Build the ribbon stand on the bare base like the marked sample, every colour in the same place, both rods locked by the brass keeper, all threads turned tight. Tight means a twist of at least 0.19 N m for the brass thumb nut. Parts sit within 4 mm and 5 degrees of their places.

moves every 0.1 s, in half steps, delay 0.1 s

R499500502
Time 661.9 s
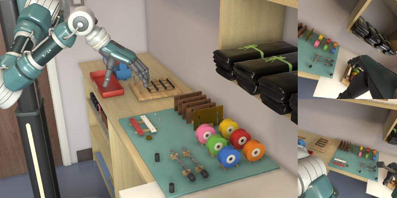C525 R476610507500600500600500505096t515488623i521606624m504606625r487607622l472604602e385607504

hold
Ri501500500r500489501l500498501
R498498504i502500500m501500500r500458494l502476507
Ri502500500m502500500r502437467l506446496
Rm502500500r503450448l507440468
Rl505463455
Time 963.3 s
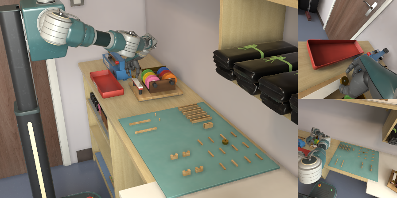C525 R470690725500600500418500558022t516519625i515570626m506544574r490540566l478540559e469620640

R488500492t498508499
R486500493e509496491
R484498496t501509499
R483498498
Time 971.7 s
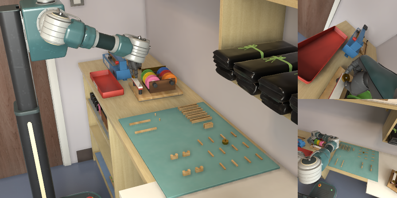C525 R472690723500600500467500594006t507533623i517564625m506545562r490543556l478542551e479621623

R503496499500540500500
R503496499500538500500
R503496499499538497500
R503496499499540497500t516539478i507459477
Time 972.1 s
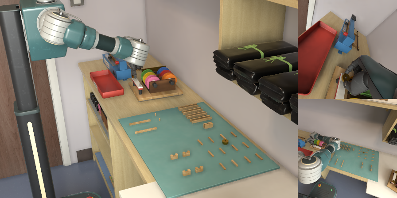C525 R472690724500600500495500600006t509533623i517564625m506545562r490543556l478542551e480623620

R503496499500540500500
R503496499500534500500t517540478
R503496499499524497500
R503496499499516497500
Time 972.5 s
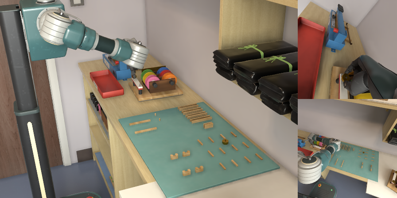C525 R472690724499600500520500598006t509533623i517564625m506545562r490543556l478542551e479625619

R504496497498514499500t518540478
R504496497498514499500
R503496499499516497500
R501496498499516497500
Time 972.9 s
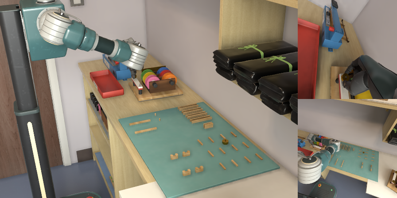C525 R472690724500600500529500596007t511532624i517564625m506545562r490543556l478542551e478627619

R501496498500514500500
R501496498500514500500t517540477i508460478
R501496498498514499500
R501496498498514499500
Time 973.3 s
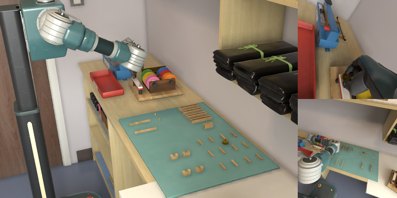C525 R472690724500600500538500592007t513532624i516564625m506545562r490543556l478542551e477629619

R501496498500514500500
R498496499500522500500
R498498499500498500500
Ri509461479
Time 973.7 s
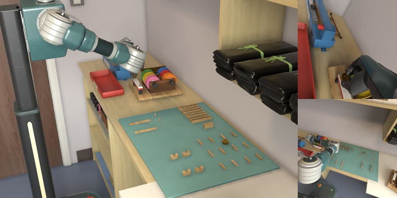C525 R472690723500600500547500588008t516532624i515564625m506545562r490543556l478542551e475630620

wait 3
Rt508532486i506469486
Rt503512497i501489497
Rt500499500i500501500
Ri500501500
Rt502499500i500502500
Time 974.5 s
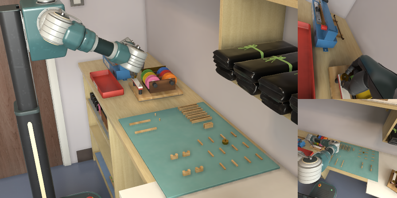C525 R473690723500600500542500591009t516530624i515564625m506545562r490543556l478542551e476629620

R498500499t501499500i500502500
Rt501494500i500505500m500500502r500499501l500499501
Rt499492500i500506500m500498506r500499502l500500503
Rt498495500i500503500m500498507r500498506l501498505
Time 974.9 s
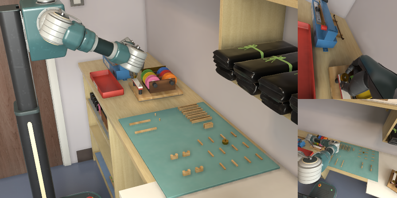C525 R472689723500600500542500591014t517527624i515568625m506545563r490543556l478542551e476630620

Ri500499500m500499507r500499504l500499503
R498496499i500499500m500500506r500499507l501498504
R498480499r500499505
R498462495r500499503l501499503
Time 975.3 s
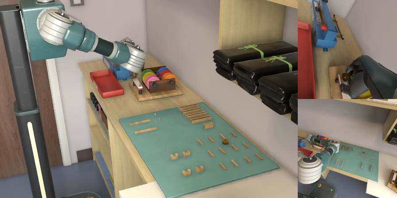C525 R472689723500600500542500591020t516522624i515571625m506543572r490541563l478539557e476630620

R507454472500502500500m500500501r500500502
R519460445500504500500e531480448
R529480421500508500500e531488426
R534498407500508500500e525498412
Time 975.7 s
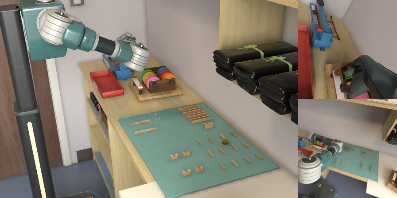C525 R475680716500600500544500590020t515522624i515571625m506543573r490540566l479539559e480626614

R535508401498508499500e519500404
R535508401498508499500e513498403
R535510404500510500500e506496404
R537510405500510500500
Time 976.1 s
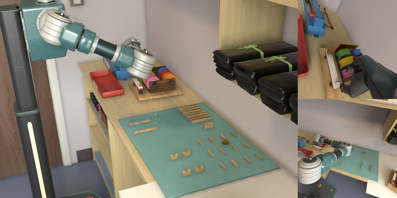C525 R484682694500600500550500586020t515522624i515571625m506543574r490540566l479539559e485626593

R540510404497508501500
R543508407499508502500
R546508409500508500500
R548510410498508499500e488476418
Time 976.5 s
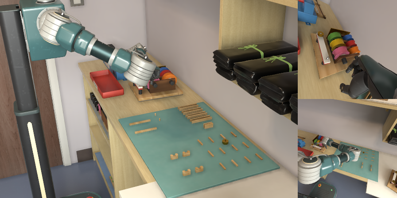C525 R492683675500600500555500583020t515522624i515571625m506543574r490540566l479539559e484624573

R551510412498510499500e487472424
R555510414500510500500e484472429
R557508414500508500500
R559508415500508500500
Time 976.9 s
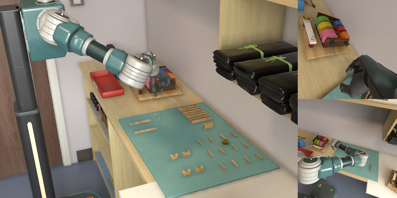C525 R505686653500600500562500579020t515522624i515571625m506543574r490540566l479539559e481619555

R558508417500510500500
R558508417498510499500
R558508417498508499500
R559508415500508500500
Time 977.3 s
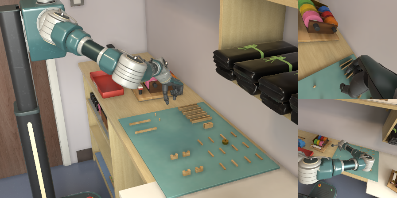C525 R517688637500600500566500575020t515522624i515571625m506543574r490540566l479539559e476614543

R559508415500510500500e485474468
R559508415500510500500e489474474
R558508417500508500500e490480479
R558508417498508499500e492484485
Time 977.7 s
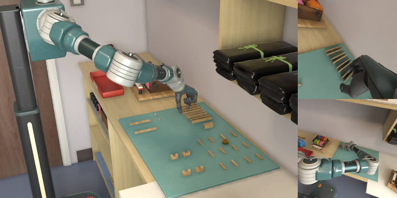C525 R532690615500600500572500570020t515522624i515571625m506543574r490540566l479539559e473609536

R558508417498510499500
R559508415500510500500
R558508417500508500500
R558508417500508500500
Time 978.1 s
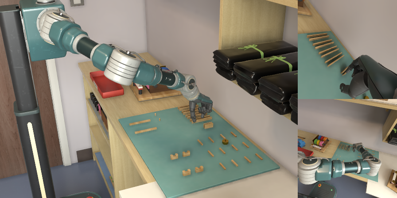C525 R545692597500600500576500565020t515522624i515571625m506543574r490540566l479539559e471606533

R558508417500508500500
R558508417498508499500
R555510423498508499500
R549512431501508498500
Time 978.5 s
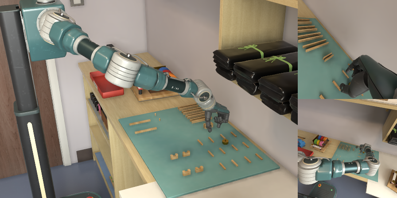C525 R559694578500600499580501560020t515522624i515571625m506543574r490540566l479539559e472609535

R529520456
R511526479498502499500
R500518496
hold
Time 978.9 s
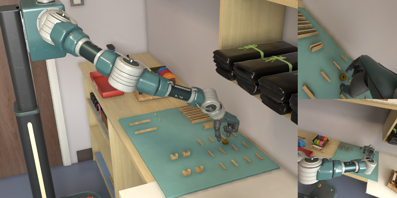C525 R565699569500600500582500557020t515522624i515571625m506543574r490540566l479539559e473615539

hold
hold
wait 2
R498496504
R497496505
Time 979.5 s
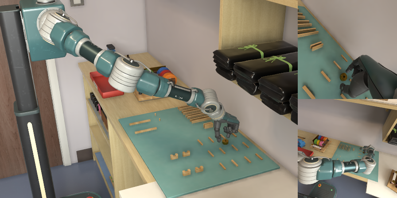C525 R565699569500600499582500557020t515522624i515571625m506543574r490540566l479539559e473615540

hold
hold
hold
R504506502
R508514502
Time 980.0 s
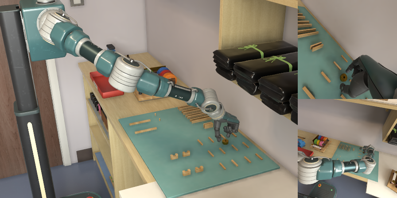C525 R565699570500600499582500557020t515522624i515571625m506543574r490540566l479539559e474615540

R504520504
R499516502499500497500
R496508503
hold
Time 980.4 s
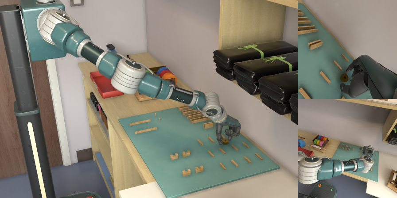C525 R566703570500600499582500557020t515522624i515571625m506543574r490540566l479539559e475618544

hold
Rt500503500i500497500
Rt500505500i500495500
Rt500505500i500495500
Rt500505500i500495500
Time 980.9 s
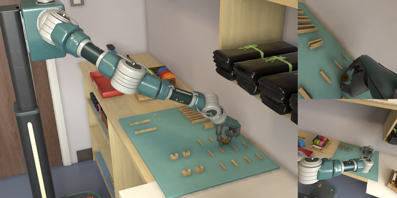C525 R566704570501600499582500557016t516525624i515569626m506543574r490540566l479539559e475619544

Rt499504500i500495500
Rt499505500i500494500
Rt500503499i500496499r500500499
Rt501507498i501493498m500500498r500500497l500501498
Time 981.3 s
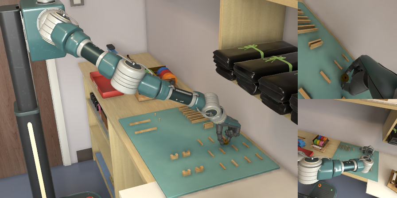C525 R566703570501600499582500557010t515528625i515565626m506543574r490540566l479539559e475618544

Rt502509497i502492497m500500497l501500497
Rt501511497i501490497m500500497r500500497l501500497
Rt501510498m500500497r500500497l501501498
Rm500500497r500500497l500500498
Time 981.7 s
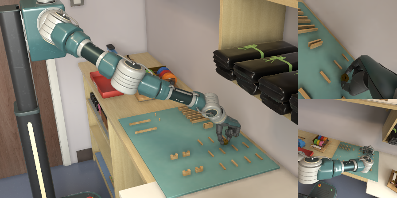C525 R567704570501600499582500557009t515529624i516564625m506543571r490540563l479539556e475619544

Rm500500497r500500497l500500498
R495494502
R491482509500496500500m500500497r500500497l500501498e503486495
R483468520500490500500
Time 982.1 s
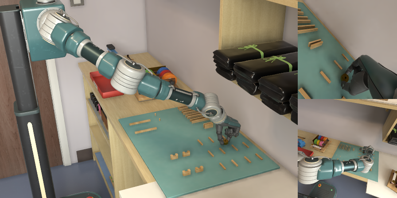C525 R566703570501600499582500557009t515529625i515564625m506543568r491540560l479539554e475618544

R467470548500480500500m500500497r499501498l500501498
R449480570500470500500
R439486586500464500500
R438488587500462500500i501491498m500501499r500501499l500501499
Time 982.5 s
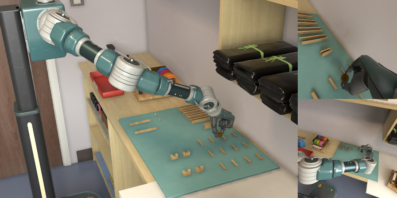C525 R560698579501600499573500568009t515529625i515564625m507543564r490541557l479541552e473614539

R438488587500462500500e502496501
R438486587500462500500e506494505
R438484587500464500500t502509497m500501499r500502499
R438486587500462500500
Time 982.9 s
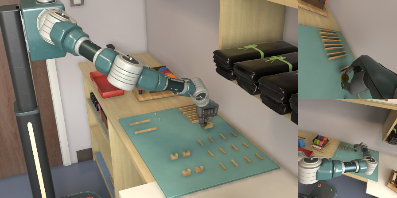C525 R547696598501600499551500586010t515529625i515564626m507544563r490542556l478542551e473612538

R439486586500462500500
R438488587499462502500
R440486588499462502500e520504531
R440486588500462500500e521502533
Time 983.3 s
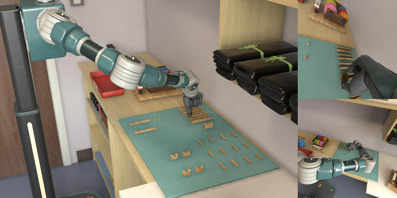C525 R534694617501600499525501597010t516530624i515564626m507545562r490543556l478542551e475613542

R439486586500464500500e521506538
R439488586500464500500e521510542
R439488586500462500500e524510550
R439488586500462500500e524510555
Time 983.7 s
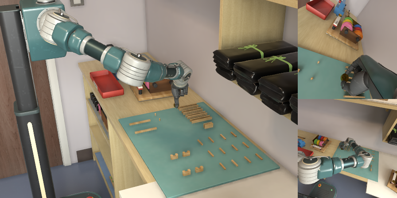C525 R523691633501600499500501600010t516530624i515564626m507545562r490543556l478542551e480614550

R438486587502462501500e523510561
R440486586500462500500
R440488586500464500500
R439488586499464502500
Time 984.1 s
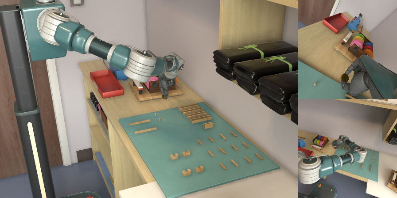C525 R509688655501600500468501595010t516530624i515564626m507545562r490543556l478542551e485616563

R439488586500462500500t500509498i502490497
R440488586500462500500e513504590
R440486586500462500500e508502594
R440486586500464500500e503500596
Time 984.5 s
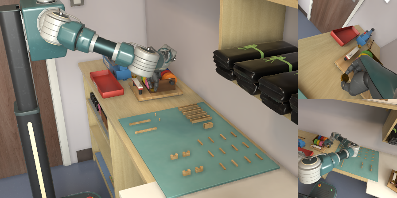C525 R496686673501600500443501582010t515529624i516564625m507545562r490543556l478542551e488618581

R440488582500466500500
R446490576500468500500
R459494558500474500500
R475500537500484500500
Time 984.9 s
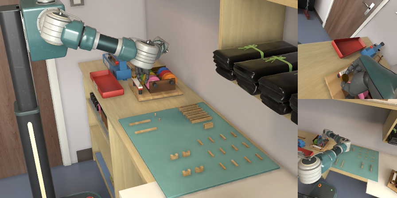C525 R484684691500600500423500564010t515529624i516563625m507545562r490543556l478542551e487618601

R487502516
R494502504501498498500
R498500499
hold
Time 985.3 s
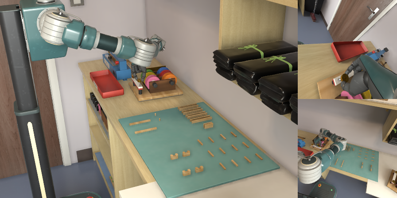C525 R480684696501600500419501558010t515529624i516563625m507545562r490543556l478542551e486619608

hold
hold
R498500499
R498502499
hold
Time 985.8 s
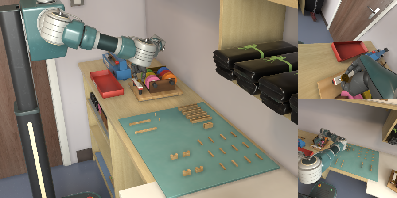C525 R480684696501600500419501558010t515529624i516563625m507545562r490543556l478542551e486619607

Rt502510498
hold
hold
hold
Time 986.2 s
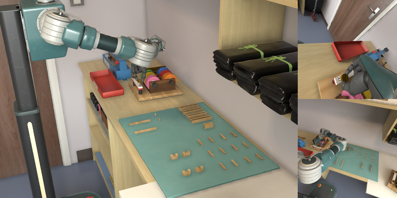C525 R480685696501600500419501558010t516529624i516563625m507545562r490543556l478542551e486619607

R498502499
R496502498
R497502496502500501500
R496504498
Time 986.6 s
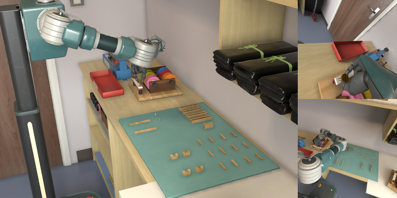C525 R480685696501600500419501558010t516529624i516563625m507545562r490543556l478542551e486619607

R498506499
R497506501
R497506501
R496506503
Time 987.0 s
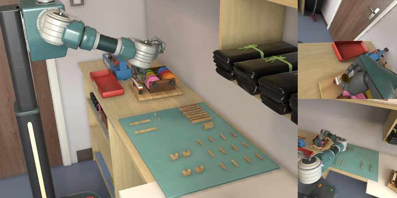C525 R480686695500600501419500558010t516529624i516563625m507545562r490543556l478542551e486620606

R497508501
R497508501
R497508501
R497506501
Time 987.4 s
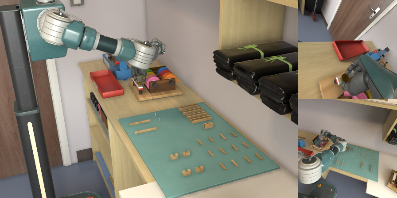C525 R480688695500600501419500558010t516529625i516563625m507545562r490543556l478542551e485621607

Ri501492498
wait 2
Rt501505499i500496499
Rt500499500i500499500
Ri500501500
Rt500498500i500502500
Rt500498500i500502500
Rt500497500i500503500
Rt500496500i500504500m500499504r500498504l500499503
